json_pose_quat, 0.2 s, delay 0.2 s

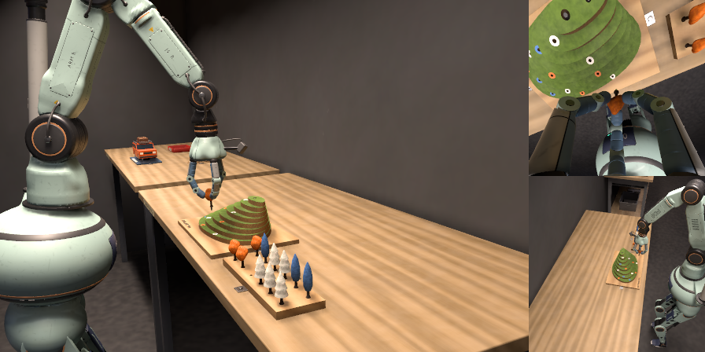R 334 -118 128, 0 -1 -100, -83 -56 0, 21, tips 0 -19 146, 15 8 145, -17 10 146. Base. Camera 0 -1280 397, 38 91 -19, 92 -39 -4
{"arm": {"position": [0.334, -0.118, 0.128], "rotation": [0.002, 0.883, -0.469, 0.003], "gripper": 0.021, "thumb": [0.000, -0.019, 0.146], "index": [0.015, 0.008, 0.145], "middle": [-0.017, 0.010, 0.146]}, "base": [0.000, 0.000, 0.000]}

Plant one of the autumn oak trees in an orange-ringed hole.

{"arm": {"position": [0.336, -0.027, 0.089], "rotation": [-0.002, 0.907, -0.422, 0.002], "gripper": 0.006, "thumb": [0.000, -0.010, 0.142], "index": [0.003, 0.004, 0.140], "middle": [-0.005, 0.002, 0.139]}}
